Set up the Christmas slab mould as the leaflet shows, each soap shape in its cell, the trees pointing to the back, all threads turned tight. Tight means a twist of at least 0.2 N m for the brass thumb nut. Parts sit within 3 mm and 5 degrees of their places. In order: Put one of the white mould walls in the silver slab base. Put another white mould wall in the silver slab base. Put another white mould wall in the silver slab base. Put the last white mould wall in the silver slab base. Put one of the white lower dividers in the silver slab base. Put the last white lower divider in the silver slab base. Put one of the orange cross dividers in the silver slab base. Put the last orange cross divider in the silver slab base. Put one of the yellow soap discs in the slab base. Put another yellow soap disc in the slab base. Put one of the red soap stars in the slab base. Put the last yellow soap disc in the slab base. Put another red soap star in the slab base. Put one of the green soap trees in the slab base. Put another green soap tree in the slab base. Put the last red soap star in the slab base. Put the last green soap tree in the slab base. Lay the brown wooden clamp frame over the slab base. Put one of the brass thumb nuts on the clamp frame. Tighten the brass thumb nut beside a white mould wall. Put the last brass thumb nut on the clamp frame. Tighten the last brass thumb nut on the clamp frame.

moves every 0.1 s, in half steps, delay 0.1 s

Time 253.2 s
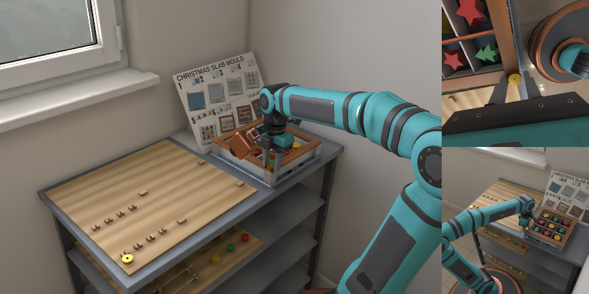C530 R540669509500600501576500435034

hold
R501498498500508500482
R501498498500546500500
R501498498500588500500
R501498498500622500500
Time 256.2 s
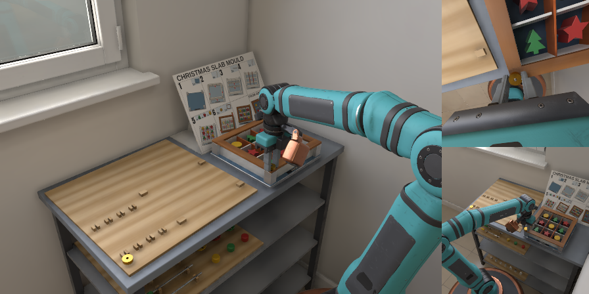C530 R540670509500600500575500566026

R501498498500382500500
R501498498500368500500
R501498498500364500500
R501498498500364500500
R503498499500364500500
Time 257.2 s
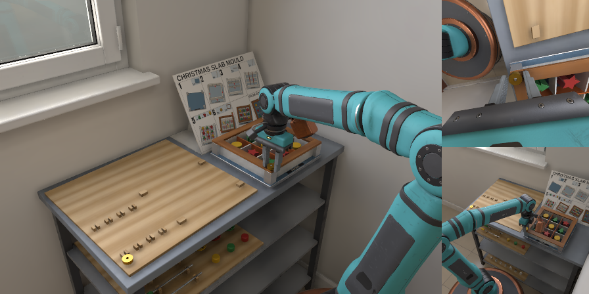C530 R540670509500600499421501561033

R501498498502364501500
R501498498500364500500
R501498498500364500500
R503498499499364502500
R503498499501364503500
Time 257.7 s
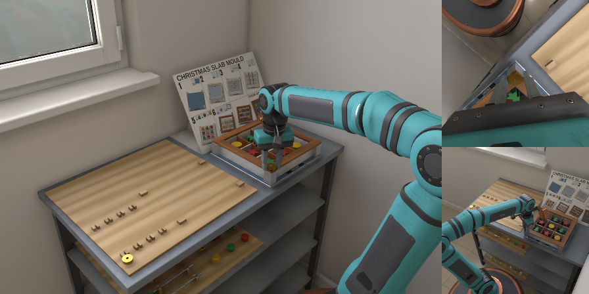C530 R540670509501600500406501466033

R503498499499364502500
R501498498502364501500
R500498500500366500500
R500498500500366500500
R501498498500364500500
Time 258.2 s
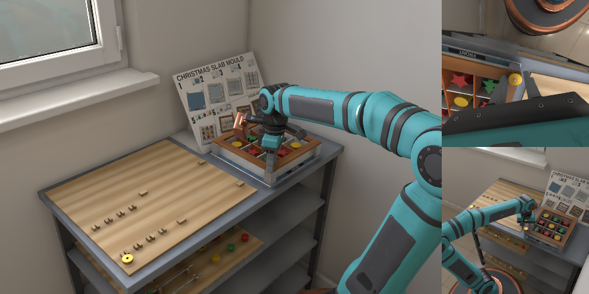C530 R540670509500600501479501402033

R501498498499364502500
R501498498499364502500
R503498499498392499500
R503498499500436500500
hold
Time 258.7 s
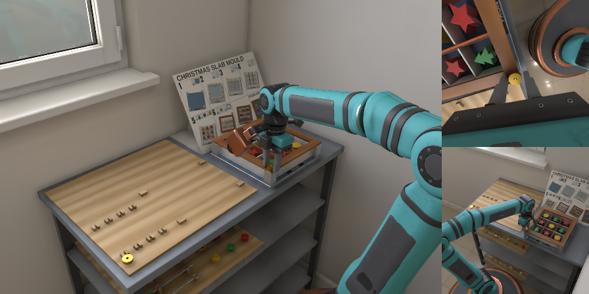C530 R540670509500600500570500429033

hold
hold
R500498500500508500483
R500498500500544500500
R501498498500588500500
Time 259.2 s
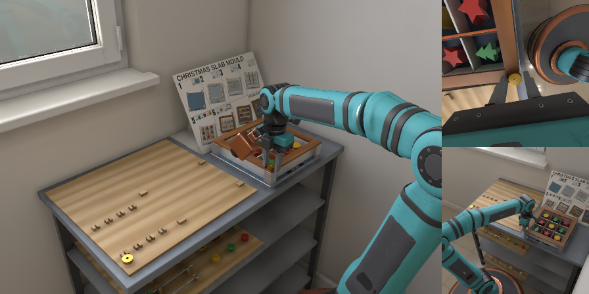C530 R540670509500600500577500436030

R501498498500622500500
R501498498500634500500
R501498498500636500500
R501498498500636500500
R501498498500636500500
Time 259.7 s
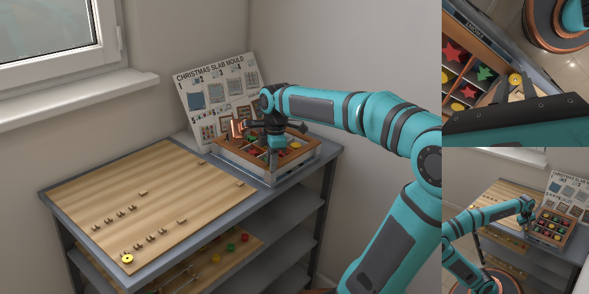C530 R540670509500600500507500400025

R501498498500636500500
R501498498500636500500
R501498498500636500500
R501498498500636500500
R501498498500636500500
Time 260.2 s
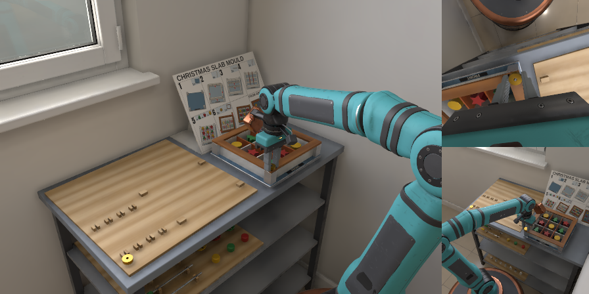C530 R540670509500600500419500441025

R501498498500636500500
R501498498500636500500
R501498498500636500500
R501498498500636500500
R501498498500636500500
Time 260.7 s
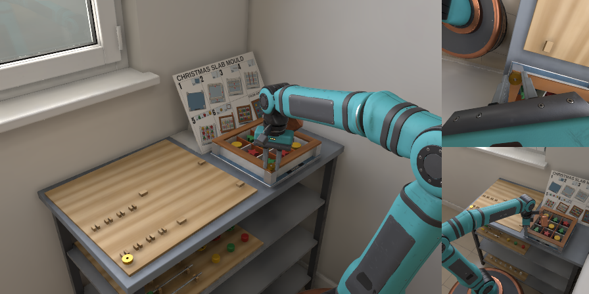C530 R540670509500600500407500537025

R501498498500636500500
R501498498500636500500
R501498498500636500500
R501498498500636500500
R501498498500636500500
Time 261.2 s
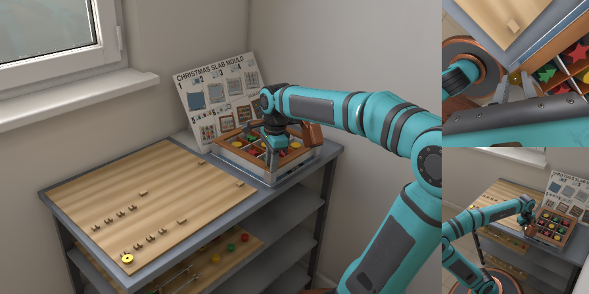C530 R540670509500600500482500598025

R501498498500636500500
R501498498500632500500
R501496498499600502500
R501496498499552502510
R501496498499482502508
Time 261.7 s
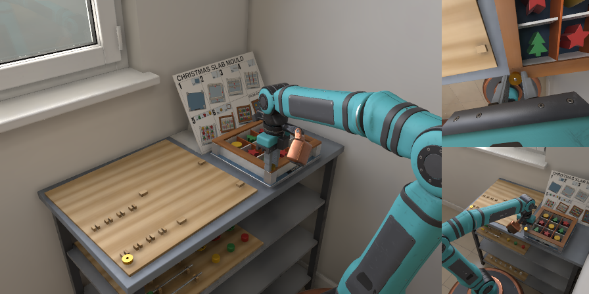C530 R540670509500600500571500571025

R501498498500422500500
R501500498500382500500
R501500498500368500500
R501498498500364500500
R503498499500364500500
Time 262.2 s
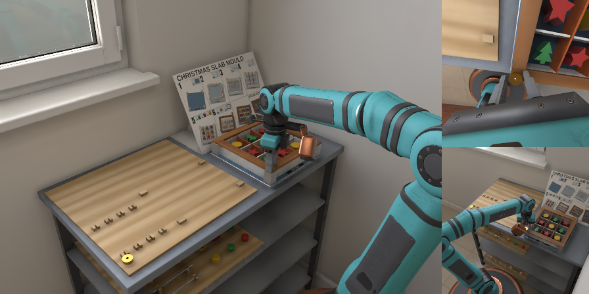C530 R540670509500600500530500595033

R503498499500364500500
R503498499502364501500
R501498498502364501500
R501498498502364501500
R501498498500364500500
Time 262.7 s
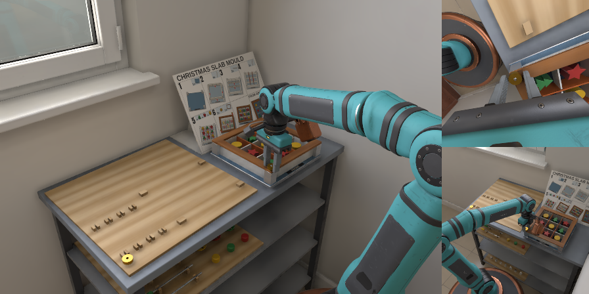C530 R540670509500600499435500576033

R500498500500364500500
R501498498502364501500
R501498498502364501500
R503498499502364501500
R503498499500364500500
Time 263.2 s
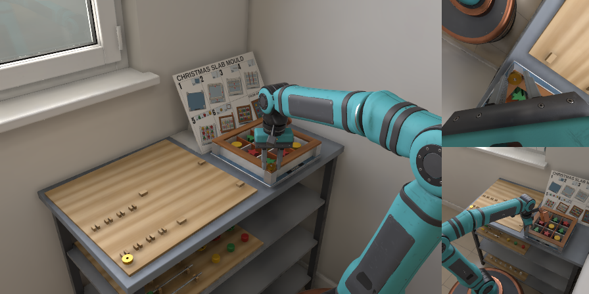C530 R540670509500600500401500485033

R503498499500364500500
R501498498499366502500
R501498498499366502500
R501498498499366502500
R501498498500364500500
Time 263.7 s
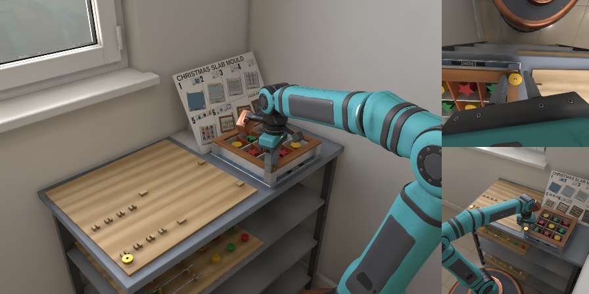C530 R540670509500600500460500408033

R501498498500364500500
R501498498500364500500
R502498501499364502500
R503498499499392502500
R502498501500436500500
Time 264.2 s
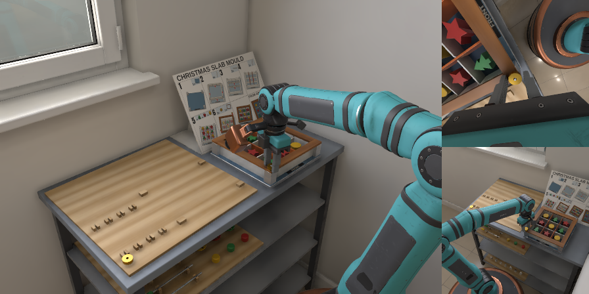C530 R540670509500600501556500417033

R501498498500476500500
hold
hold
R501498498500508500482
R501498498500546500500
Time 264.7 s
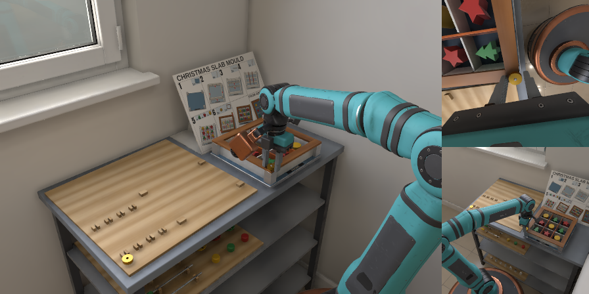C530 R540670509500600500577500436033

R501498498500588500500
R501498498500622500500
R501498498500634500500
R501498498500636500500
R501498498500636500500
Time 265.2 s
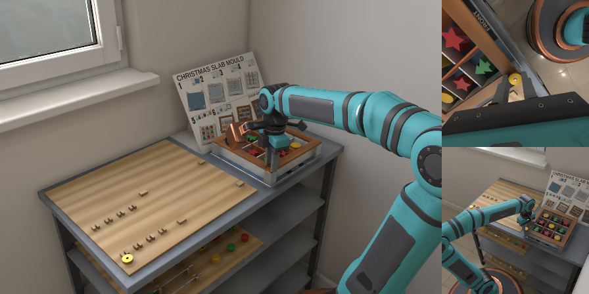C530 R540670509500600500527500404025

R501498498500636500500
R501498498500636500500
R501498498500636500500
R501498498500636500500
R501498498500636500500
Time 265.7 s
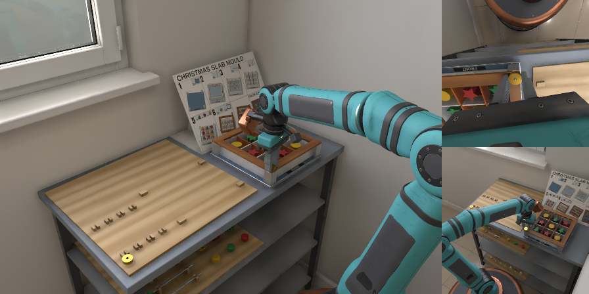C530 R540670509500600500433500426025

R501498498500636500500
R501498498500636500500
R501498498500636500500
R501498498500636500500
R501498498500636500500
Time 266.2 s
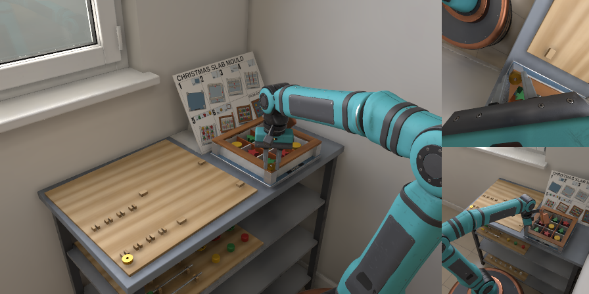C530 R540670509500600500402500517025

R501498498500636500500
R501498498500636500500
R501498498500636500500
R501498498498628499500
R501498498498602499500
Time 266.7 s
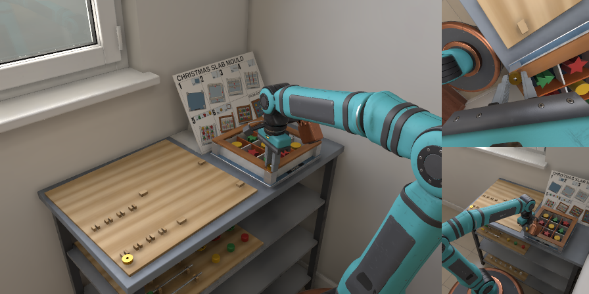C530 R540670509500600500462500592025

R501498498498574499500
R501498498500554500500
R501498498500548500500
R501498498500500500500
hold
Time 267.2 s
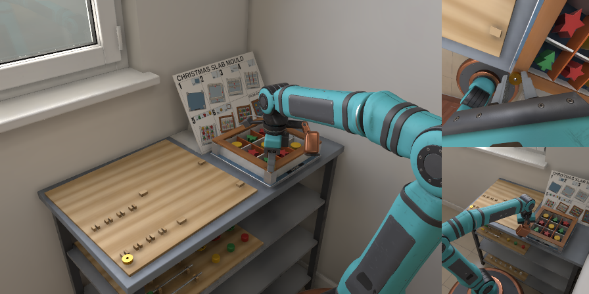C530 R540670509500600500519500598026

hold
hold
hold
R501498498500494500510
R503498499500466500509
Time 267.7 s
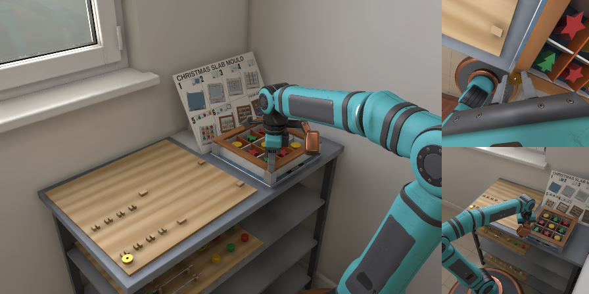C530 R540670509500600500512500599025

R503496499500434500500
R503496499500410500500
R501498498500406500500
R501498498502432501500
R501498498502468501482
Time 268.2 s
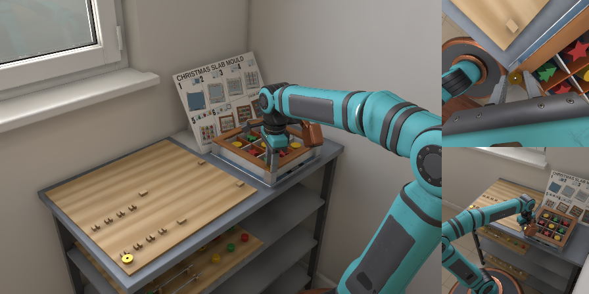C530 R540669509500600500468500595034

R503498499502520501500
R503498499500558500500
R503498499500582500500
R501498498500590500500
R501498498500592500500
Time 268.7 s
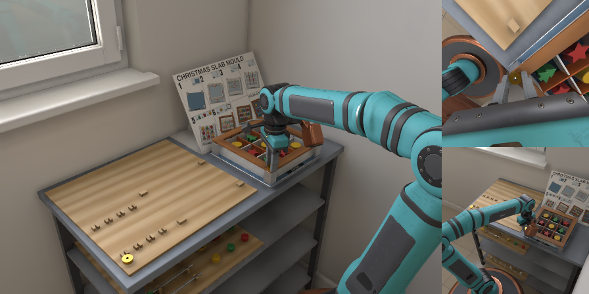C530 R541670509500600500478500598026

R501498498500592500500
R501498498499592502500
R501498498499588502500
R501498498499562502500
R501498498500532500500
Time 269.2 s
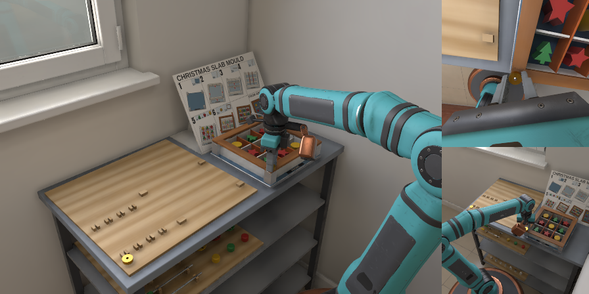C530 R540670509500600500544500590026

hold
hold
hold
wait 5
R501498498500530500500
R501498498500554500500
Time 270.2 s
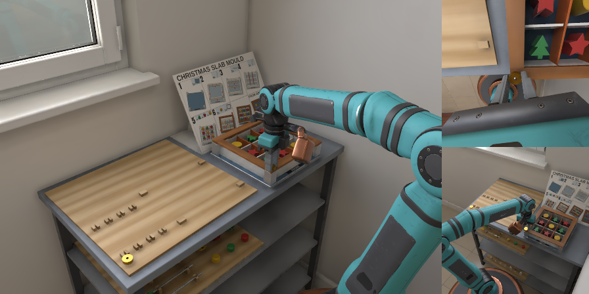C530 R540670509500600500556500583025

R501498498500554500500
hold
hold
hold
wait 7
R501498498500500500515
